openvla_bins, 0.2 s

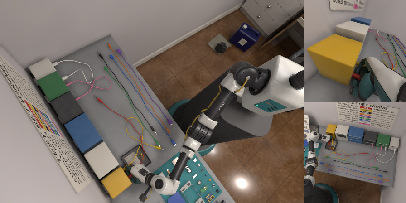R -120 397 1011, -50 49 72, -58 -80 13, 10, tips 16 29 106, 18 64 108, 7 44 66, -10 41 57, -22 41 52. Base. Camera 1118, 18 -29 -94

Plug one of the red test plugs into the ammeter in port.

128 128 128 128 128 128 25 128 129 127 127 127 128 128 128 130 128 129 129 127 128 130 128 128 128
